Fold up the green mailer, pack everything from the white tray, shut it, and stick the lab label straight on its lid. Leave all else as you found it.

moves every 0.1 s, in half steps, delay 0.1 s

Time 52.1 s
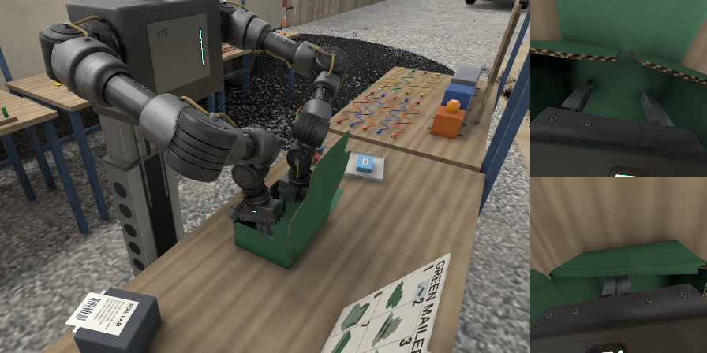C533 R506666419521597485417526549000e475571378 L528672455498600498583500444084e551574505

R491508480
R495518486
R496526488
R495528486
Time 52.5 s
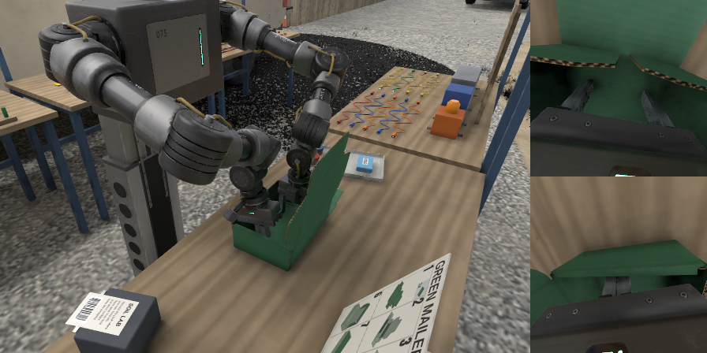C533 R506666418522597485417526550000e474571377 L528672455498600497583500444084e551574506

R495524486
R496520488
R504494504502500498500 L500500494500500500500
R504492504502500498500
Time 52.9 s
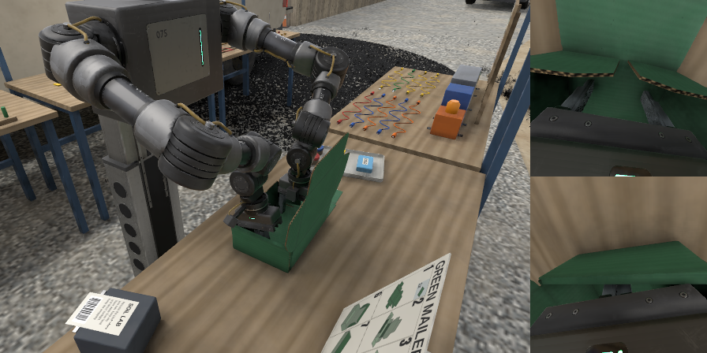C533 R505670417521597485417525549000e473573377 L528672455498600497583500444084e551574506

hold
hold
L498500500
R502492504498496500500 L498490500
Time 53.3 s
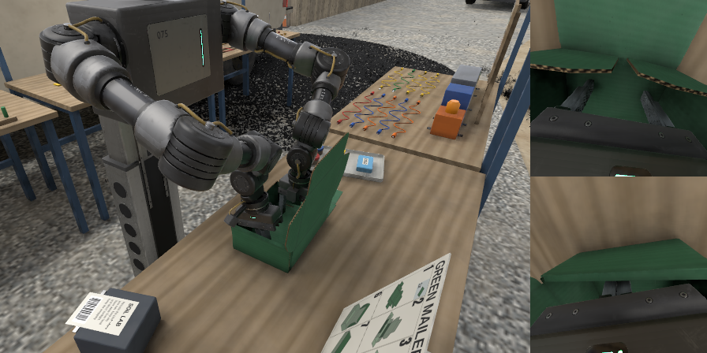C533 R506669417521597486417526550000e473573377 L528672455498600497583500444084e551574505

R504480510498490500500 L500472500
R504470512498480502500 L502444500500498500500
R502470512496470502500 L500418502502496500500
R500474508494462504500 L502402508504494498491e516424501
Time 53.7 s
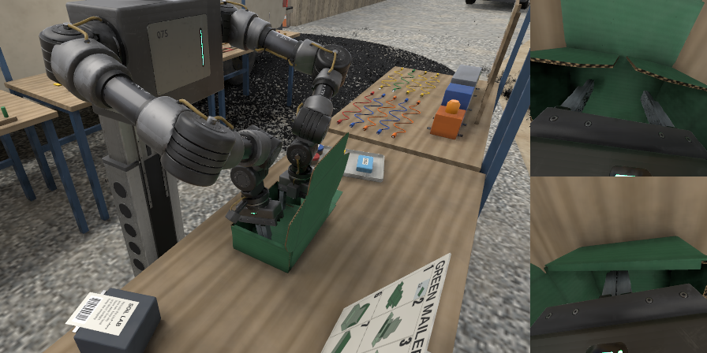C533 R506666419522597486414526544000e474570377 L528667455498600497583500444084e552571506

R498480506492460504500 L509398518504494498500e516406503
R500482502492460504508 L524418541504500498474e523416529
R502482502492460504500 L541456571502508500500e530448563
R502484504492460504510 L552492596502514500472e533480589
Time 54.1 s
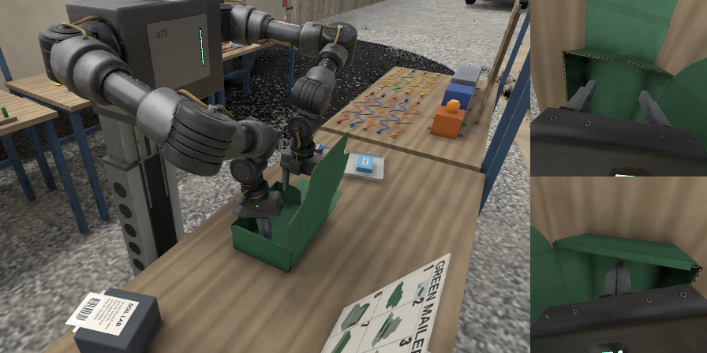C533 R506661420523597487405525519000e476566377 L530649458500600499585499447070e555555508

R502484504492460504500 L560504604502518500500e532488601
R500488504492462504505 L558512602502520500483e526496601
R498488500490462504500 L558522598504522500500e520502595
R500486498490462504505 L555536590504522498488
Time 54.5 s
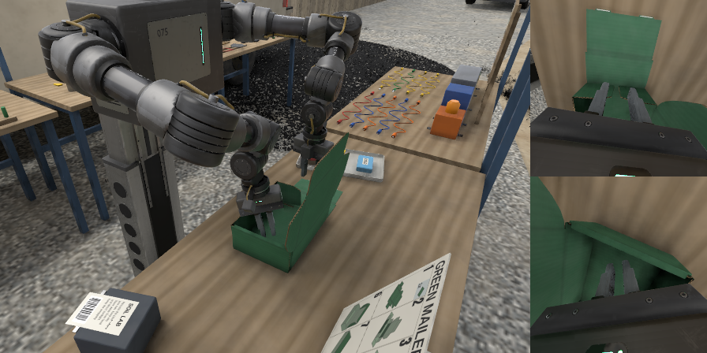C533 R507658421523597489403522492015e476562377 L541648477500600500578500438028e562552526

R500486498490462504500 L555554584508524496500
R500488502492460504505 L553566580510526496492
R500488502490460504500e506480504 L551570576510526496500
R500486500490460504505e506478506 L546564566508522496495
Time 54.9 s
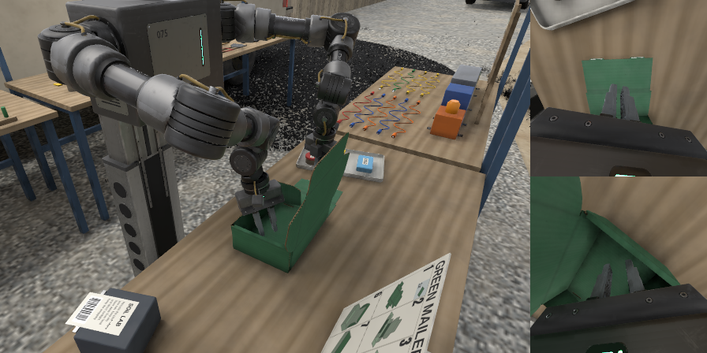C533 R507656421523597488408518466025e477559377 L551658494502600504567502426005e563556540

R500486500490462504500e506478506 L536552555506518498500
R500486500492462504506e502478502 L523532535504512498500
R500486500492462504500e502480502 L511516518
R498488500490462506505 L502504502502502498500
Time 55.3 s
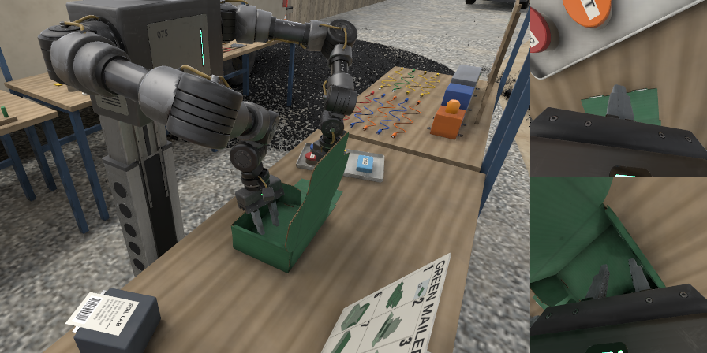C533 R507653421524596488420513442036e478554378 L559668505504600508557504418000e563561546

R500488500490460506500
R502486500490460504505
R500486500490460504500
R498488500492470502500
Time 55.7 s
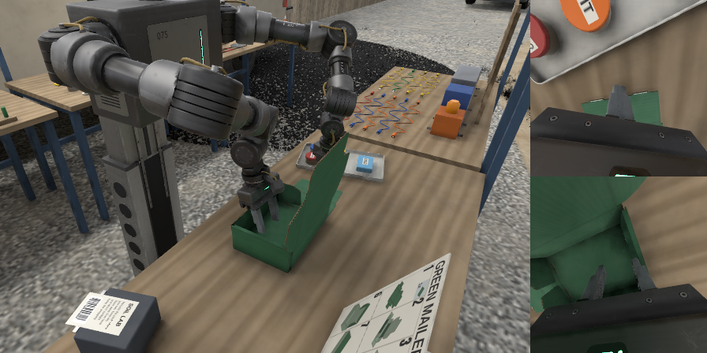C533 R507650421523597489438506422046e479551378 L559669505505599509556505417000e563561546

R498494500496484502500
hold
hold
hold
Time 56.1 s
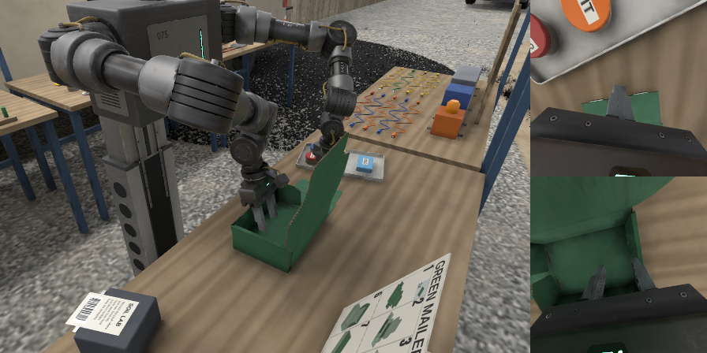C533 R507649421523597488449502414046e479550379 L559669505505599509556505417000e563561546

hold
L498498500
R496498502 L496496502
hold
hold
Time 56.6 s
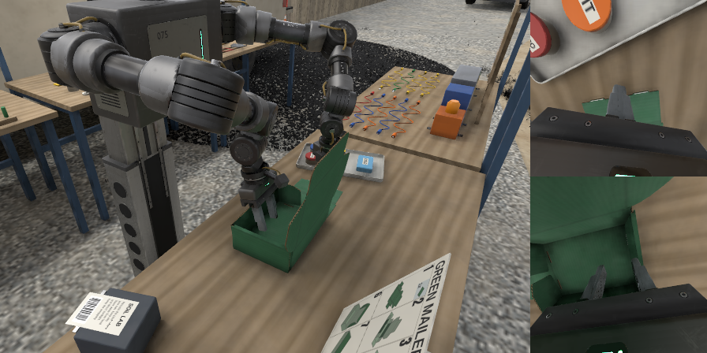C533 R506649421523597488449502414046e479549379 L559668505505599509556505417000e563561546

R498500500
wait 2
R487500480502500504504
R473504463504500508500
R466524457509500514500
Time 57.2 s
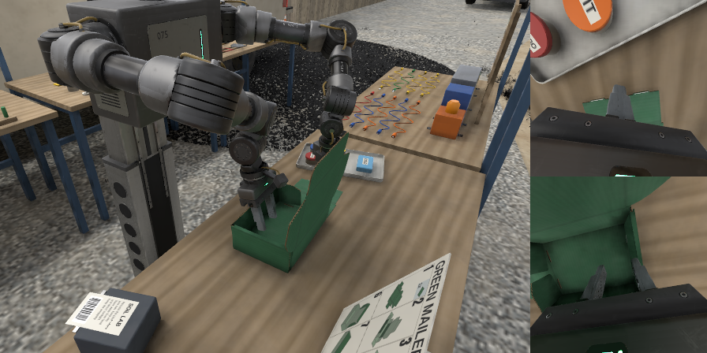C533 R505649419522597489449502414046e476549375 L559668505505599509556505417000e563561546

R469548467511500516500
R481564483509500516500e481546483
R492570496506500512500e494548498
R500570504504500508500e500550508
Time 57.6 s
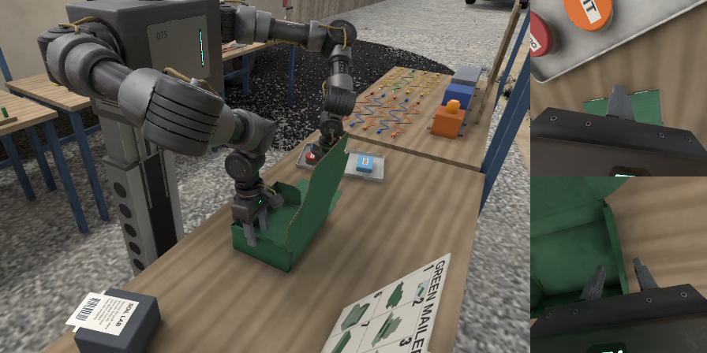C533 R500656413513599494449502414050e471555370 L559668505505599509556505417000e563561546

R498568504504500506494e498552508
R500552502e498542508
R498538500e498528504
R500518500
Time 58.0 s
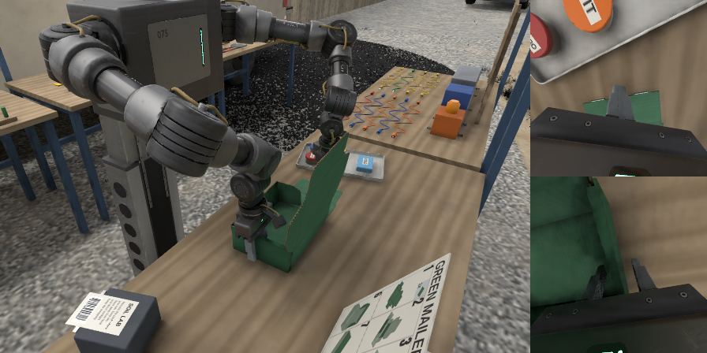C533 R500670414508600497449502414044e471565372 L559668505505599509556505417000e563561546

R500506500500500500500
hold
R500500500500500500460
R500500500500500500460
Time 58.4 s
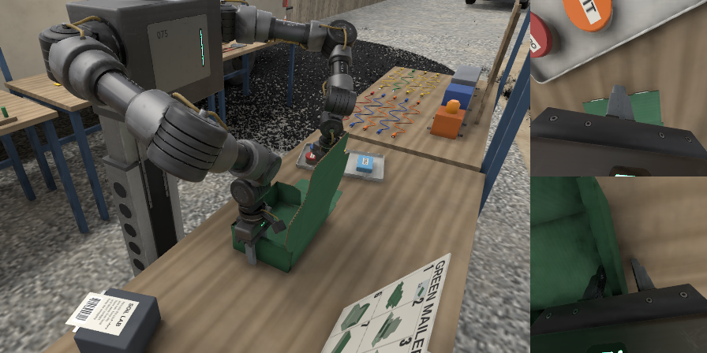C533 R500672414508600497449502414044e471566372 L559668505505599509556505417000e563561546

R500500500500500500470
hold
R500500500 L500500500
hold
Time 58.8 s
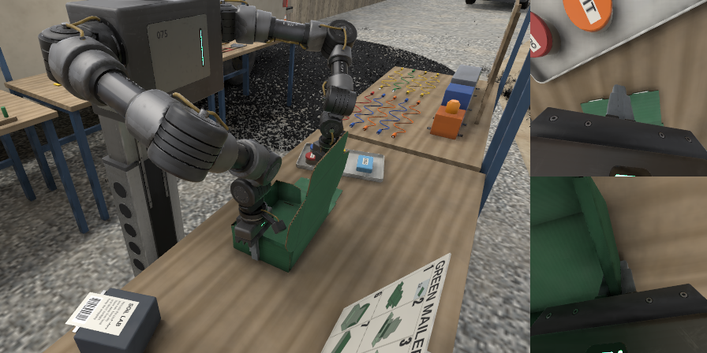C533 R500672414508600497449502414009e472566372 L559668505505599509556505417000e563561546

hold
hold
R500502500502500500509
hold
R500504500
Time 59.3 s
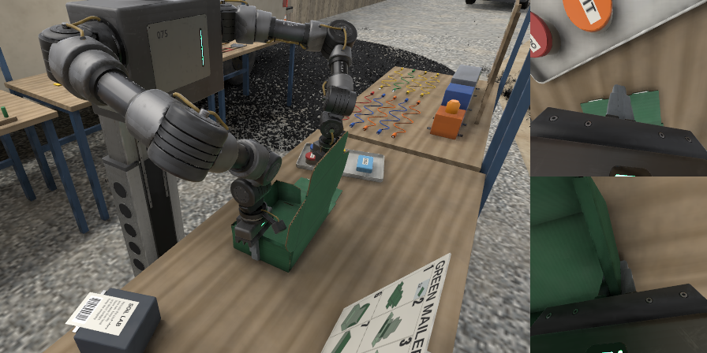C533 R500672414508600497449502414009e472566372 L559668505505599509556505417000e563561546

hold
R500506500
hold
hold
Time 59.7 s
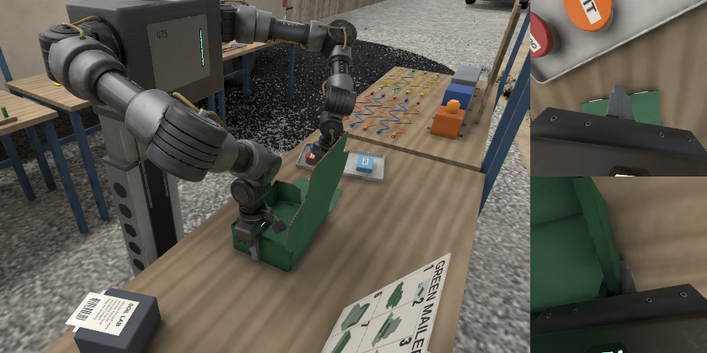C533 R500672414508600497449502414010e471566372 L559668505505599509556505417000e563561546

hold
R502504500496500490500
R504504498491500482500
R504502498485500475500
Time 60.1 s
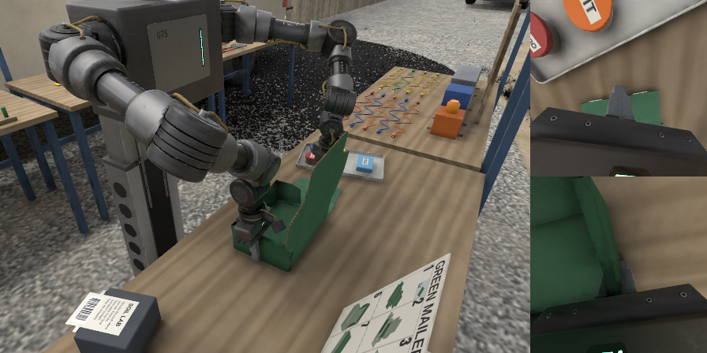C533 R500672414511599495449502414010e471566372 L559668505505599509556505417000e563561546

R504500496483500471500
R504498498483500469500
R506500498485500469500
R504506498487500478500
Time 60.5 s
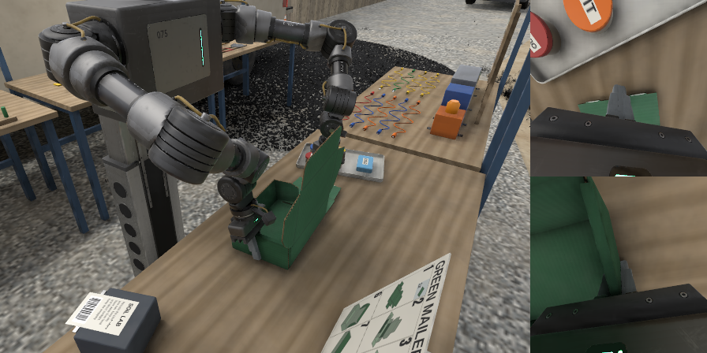C533 R501670413527595486449502414010e472568373 L559668505505599509556505417000e563561546

R504514498
R504522498496502490500
R504526498e488536498
R502528498e484544497
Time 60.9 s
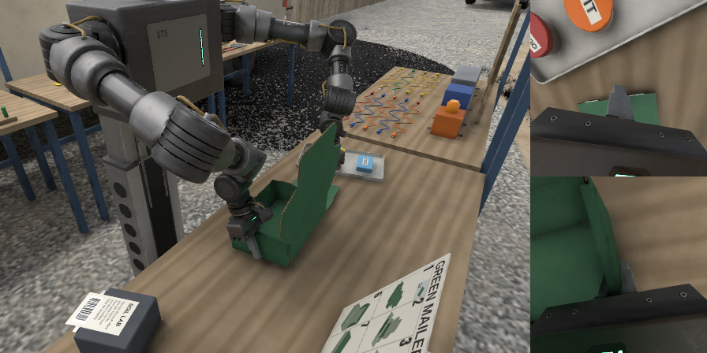C533 R501670413530594484449501414010e473568374 L559668505505599509556505417000e563561546

R502530498e482548499
hold
R502528498493500486500
hold
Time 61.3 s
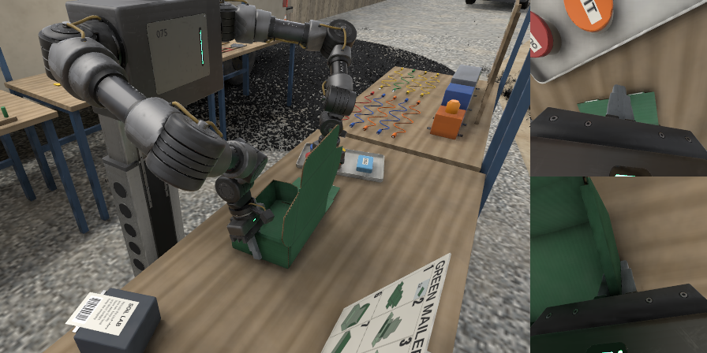C533 R501670413529595485449501414010e470571372 L559668505505599509556505417000e563561546

hold
R500520498493502486490
R500514498493502486514
R500508498493500486507
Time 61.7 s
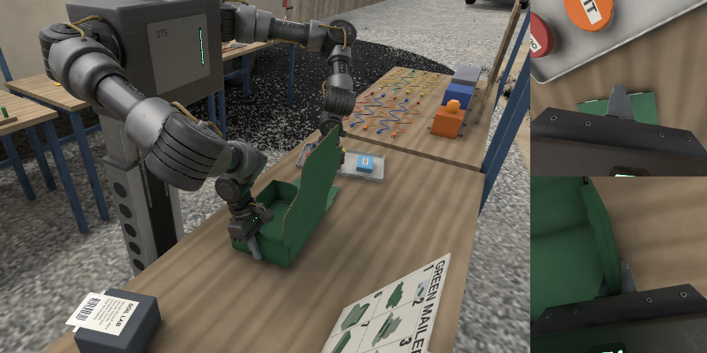C533 R501670413529594484449501414010e470571372 L559668505505599509556505417000e563561546

R502504498496500488500
R502504496498500498500
R504506494504500510500
R506506496507500518500
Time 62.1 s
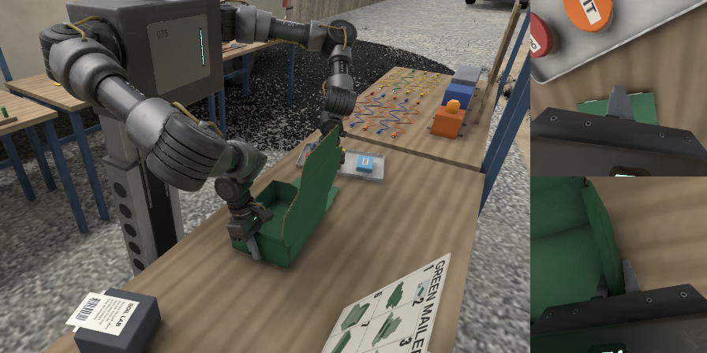C533 R501670413528595484449501414017e470571372 L559668505505599509556505417000e563561546

R506502496509500520500
R504500500507498514500
hold
hold
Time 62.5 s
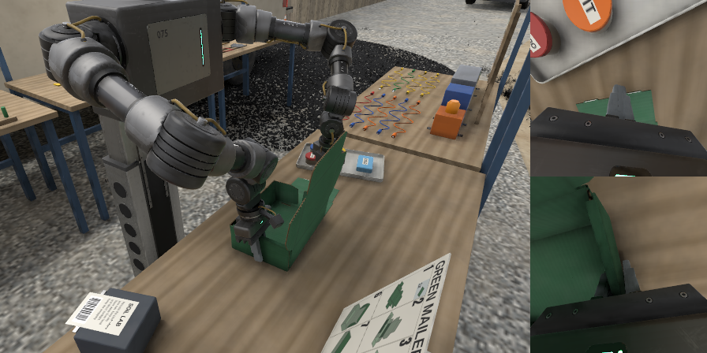C533 R502671413518598490449500414017e470569372 L559668505505599509556505417000e563561546

R500500500500500500483
hold
hold
hold
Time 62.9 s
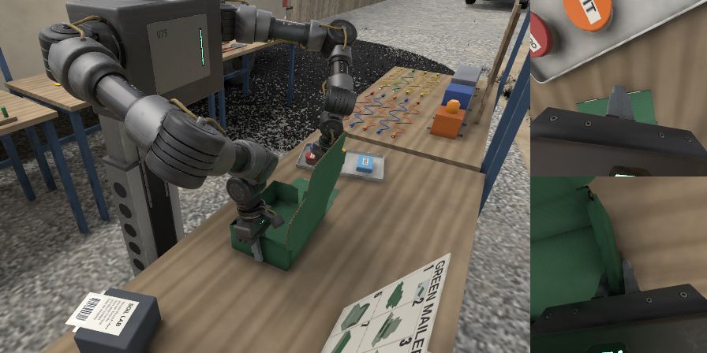C533 R502671413518598490449500414010e470569372 L559668505505599509556505417000e563561546

hold
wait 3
L492510506498498500500
L486520513498496500500
L486526511
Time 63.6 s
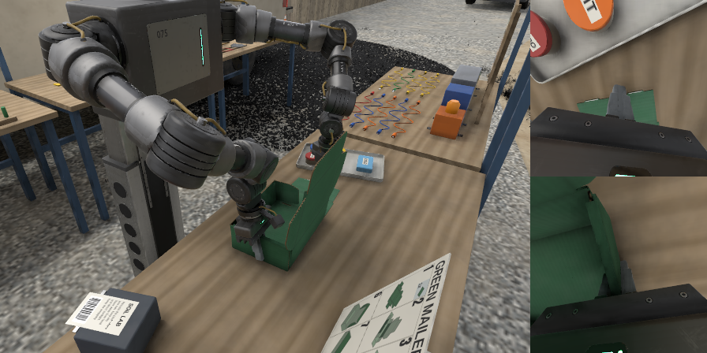C533 R502671413518598490449500414009e470569372 L558669506505600509557504418000e563561546

L492524502
L496514494
L496506492
L496500490
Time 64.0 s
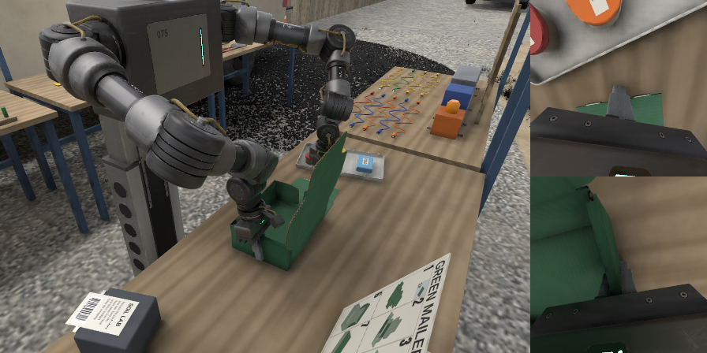C533 R502671413518598490449500414009e470569372 L557673506505600509558504418000e562564547

L496500492
L494500490
L496498492
L496484494498498502500
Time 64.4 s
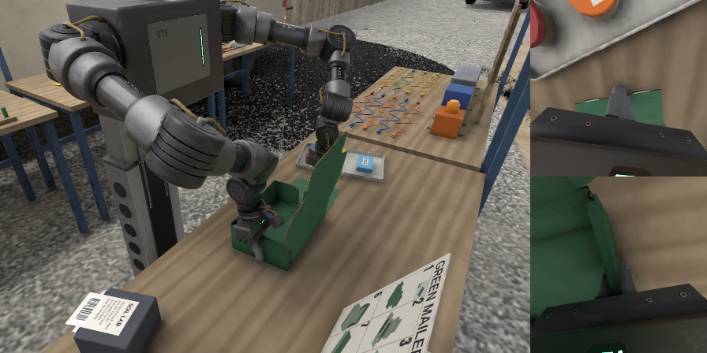C533 R502671413518598490449500414009e470569372 L556673505505600509558504418000e562565545

L496470492494494504500
L494458490490492504500e505468522
L489456484488492506500
L485452477486490507500
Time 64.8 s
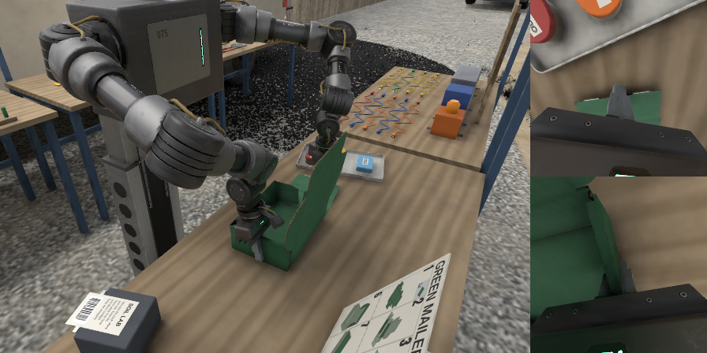C533 R502671412518598490449500414009e470569372 L555667504503600505561502421000e563562547

L481452469486488509500
L474454457484488509500
L474460455482488511500
L489478482482484511500
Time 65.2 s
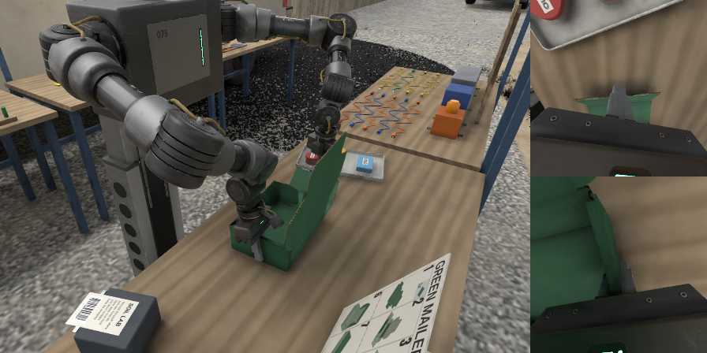C533 R502671412517598489449500414009e470569372 L552658499499600497567499425000e563557551

L511502518484482513500
L525526539484480513500
R502500504 L527542539483480515500
L523552531483480515500
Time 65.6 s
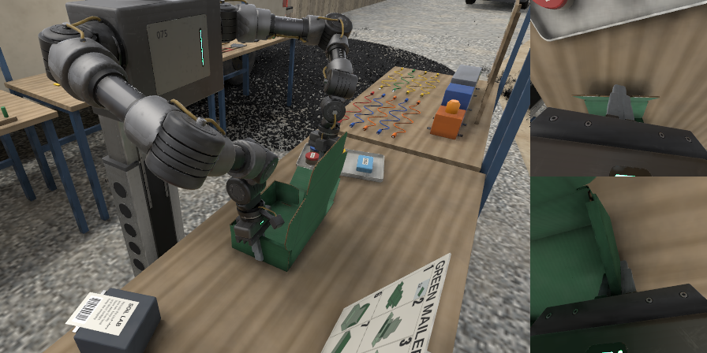C533 R502671413518598490449500414009e470569372 L554660501492599486575497434000e562558561

L517554523483480517500
L513550514483480515500
L508542508484484513500
L504524504490490506500
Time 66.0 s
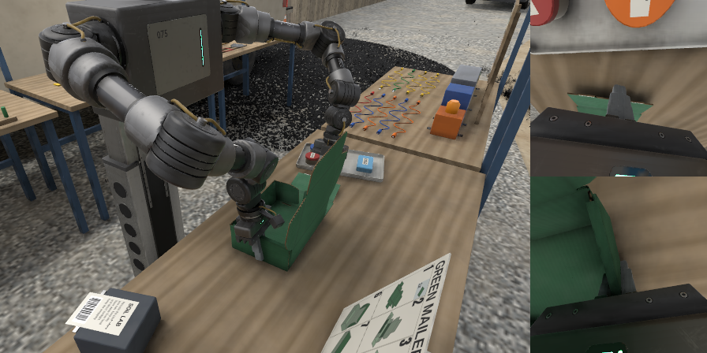C533 R502671413518598490449500414009e470569372 L557670505484595473584499445000e559566572

L502510500
hold
L500500500500500500500
hold
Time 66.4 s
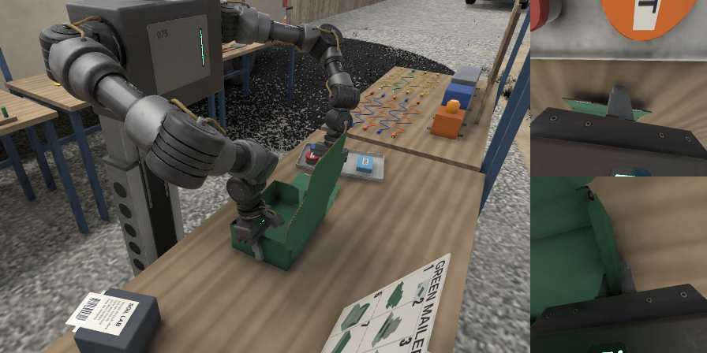C533 R502671413518598490449500414009e470569372 L557672505483594470585499447000e557568574

hold
L487496482496496504500e504496492
L477488467494494506500e504498490
L472472457490496508500
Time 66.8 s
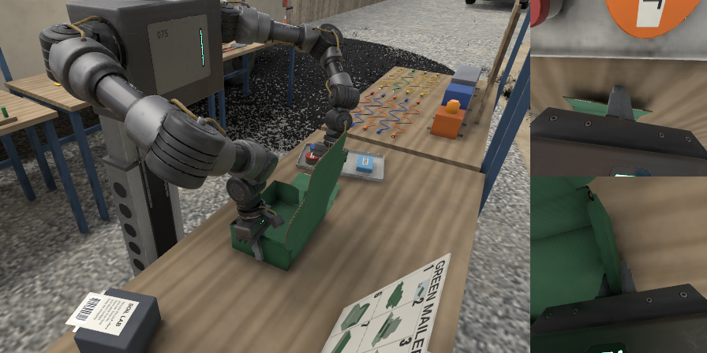C533 R502671413518598490449500414009e470569372 L556672504482593469586499449000e558568574

L477462461492498506500
L474464453492500504500
L468474443
L462480433496500502500
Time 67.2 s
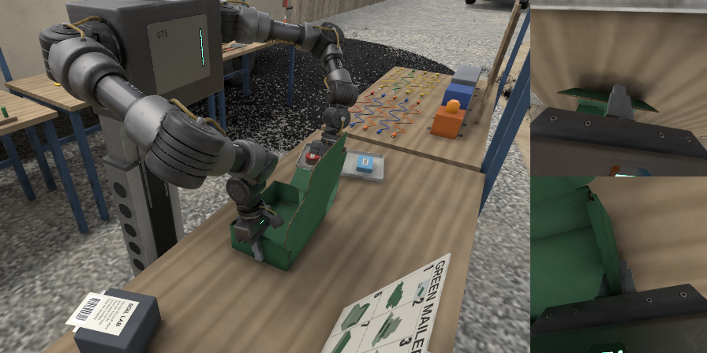C533 R502671412518598490449500414009e470569372 L551665496479591464587500450000e558567573

L457480428
R504502506502500498500 L457476428e514496443
L465458431
L466442437
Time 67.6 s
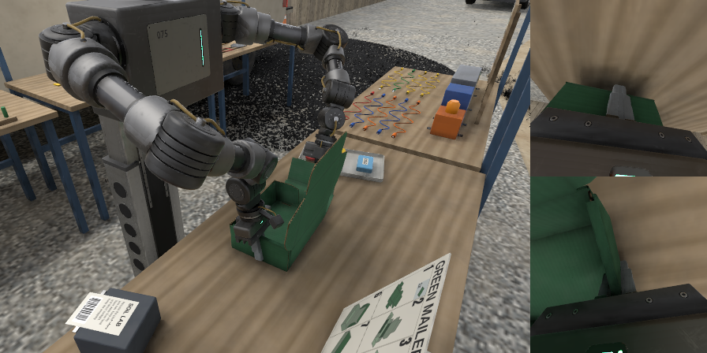C533 R502671413518598490449501414009e470569372 L544660483479590463587500450000e560567565

R500500500 L464440441502500498500
L464452441506500496500
L466466437508500492500
L464480435508498488500
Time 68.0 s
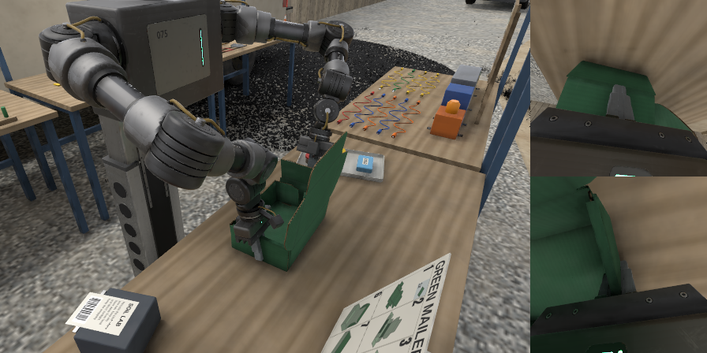C533 R502671413518598490449500414009e470569372 L537650472481592465587499450000e563562554

L466488435509498484500e498484394
L466506441513498477500e492486380
L468522445517498473500e479492363
L470538451517496469500e467504359
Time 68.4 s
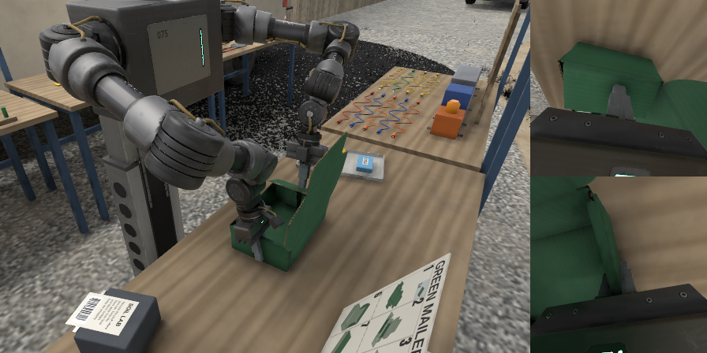C533 R502671412518598490449500414009e470569371 L531649460493596472587492451000e562559534

L474548455517496469500
L485560475517496471500
L498560496515496473500
L509558516513496477500
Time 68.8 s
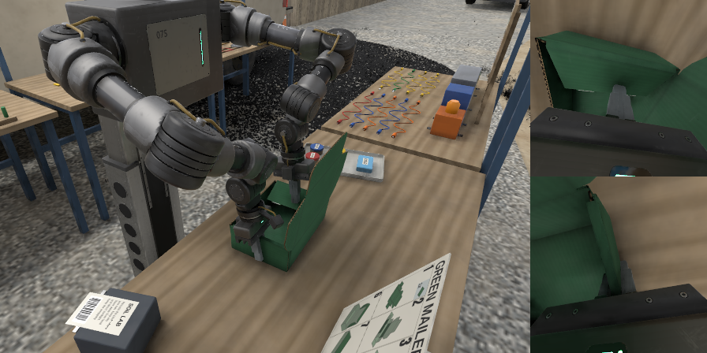C533 R502671412518598490449500414009e470569372 L527657453512598483585481452000e555561509

L515558527509498484500
L521542531508498488500
L519530531
L513516526
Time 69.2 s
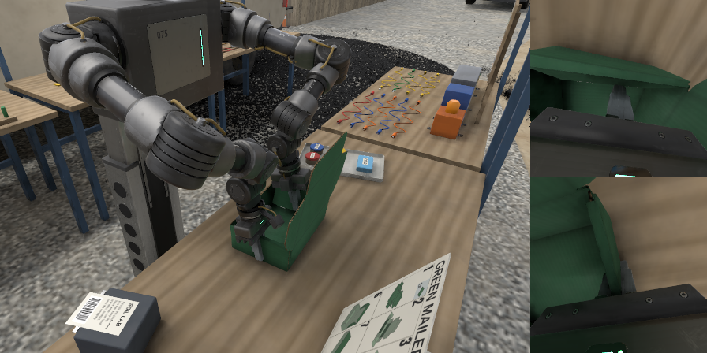C533 R502671413518598490449500414009e470569372 L530666458523597489584475452000e551567502

L511502520
hold
hold
hold
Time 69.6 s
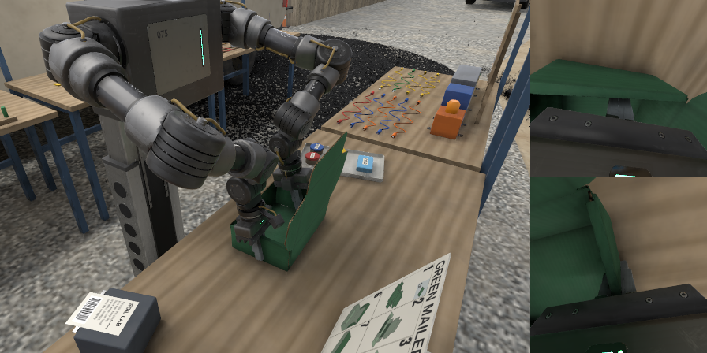C533 R502671413518598490449500414009e470569372 L531667461523597489584474452000e552568505

L502500502
L502498504
L504496508
L504496510
L506496510
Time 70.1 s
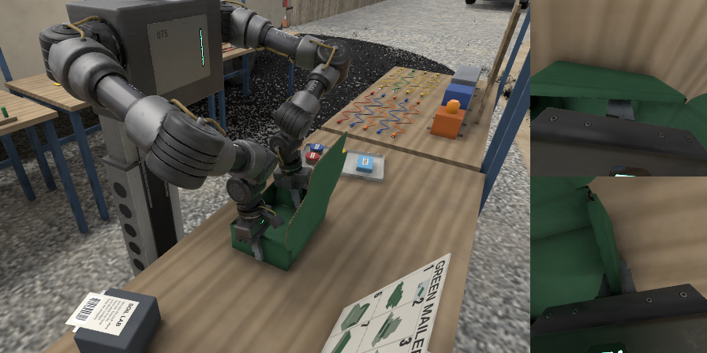C533 R502671413518598490449500414009e470569372 L531667461523597489584474452000e552568505

L506496510
L506496510
L504496510
L506496510
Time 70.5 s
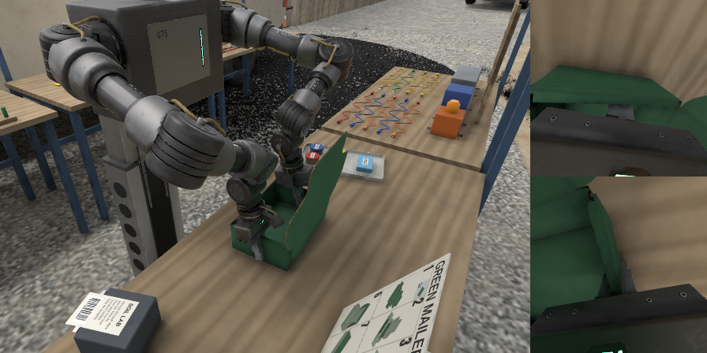C533 R502671413518598490449500414009e470569372 L532666463523597489584474452000e553567507

hold
L504498506
hold
hold
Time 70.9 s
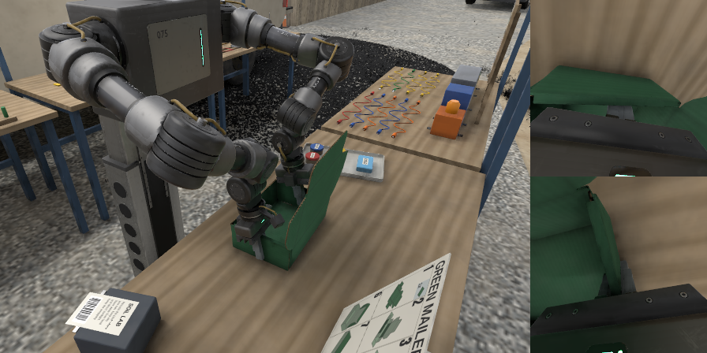C533 R503671413518598490449501414009e470569372 L533665464523597489584474452000e554567508

L502508506
L502516506
L502520506
L502520506e496508496
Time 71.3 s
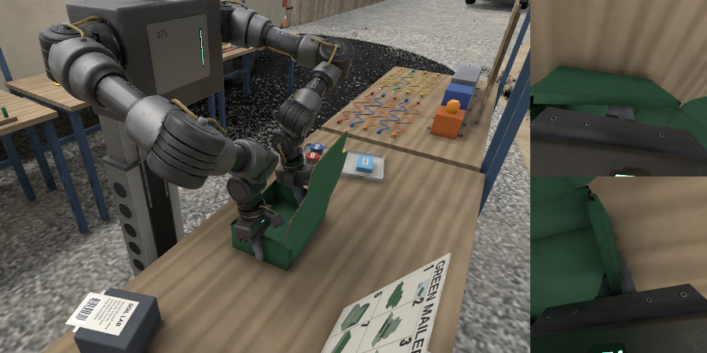C533 R503671413518598490449500414009e471569372 L533666464523597489584474452000e554567508

L502520506
L502518506
L502516506
L502516504
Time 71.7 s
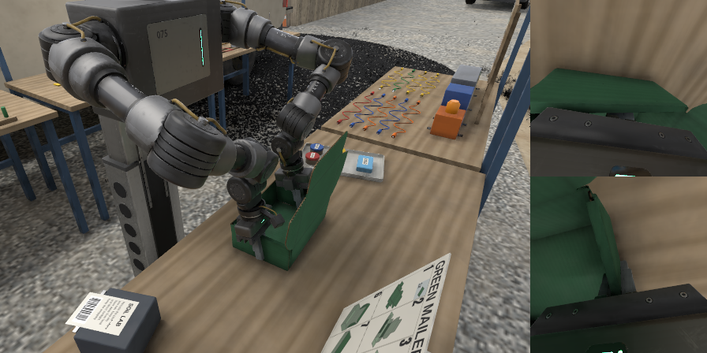C533 R503671413518598490449500414009e471569372 L533669464524597489584474451000e553569508

L502518504
L504522504
L504524504
L504524504
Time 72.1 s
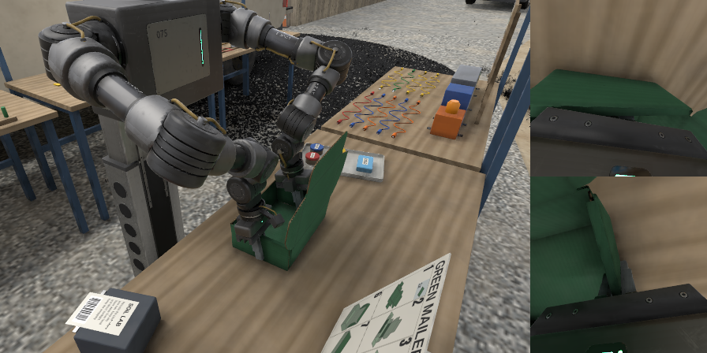C533 R502671413518598490449500414009e471569372 L533671464522597490584476451000e553570508

L504522504
hold
hold
hold
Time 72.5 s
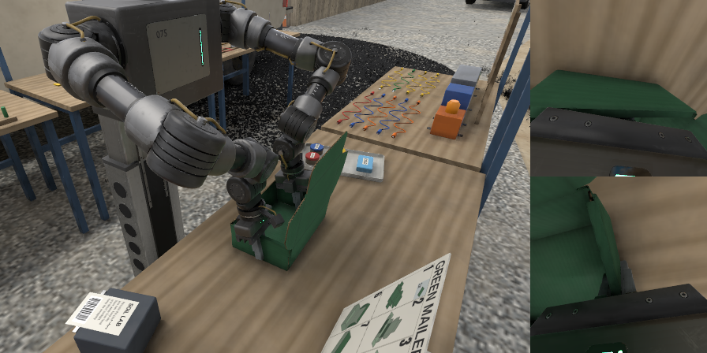C533 R502671413518598490449500414009e471569372 L532671464521597491584478451000e553570508

R502500500500500500500
L508518502
hold
hold
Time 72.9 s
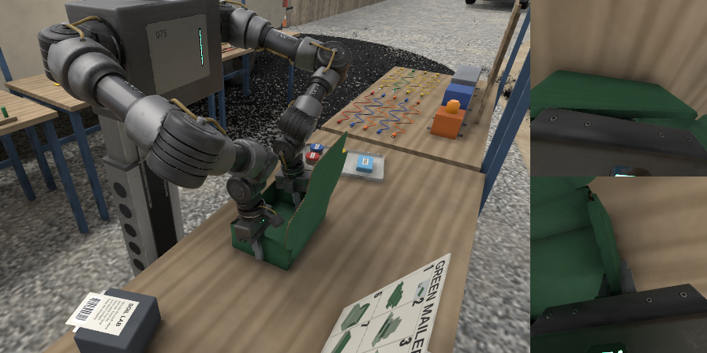C533 R502671413518598490449500414009e471569372 L532671464520598492584478451000e553570508

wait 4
R502502500500500500531 L506506496496500492500
L502490490
L499468484496500494500
L493446482498500500514
R500498500 L490420488502500510508
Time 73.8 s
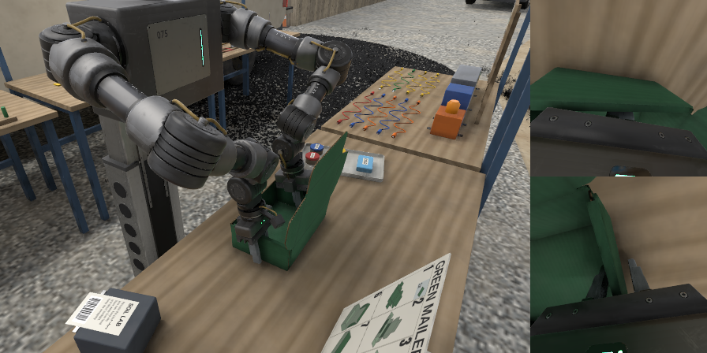C533 R503671413517598490449500414040e471569372 L532669463522597491584476451000e553569507

R498494500 L488400494505500518515e516420509
R498476498 L494390506507500522500
R498452496 L503396520509500522532
R500424496 L524428547509498518500
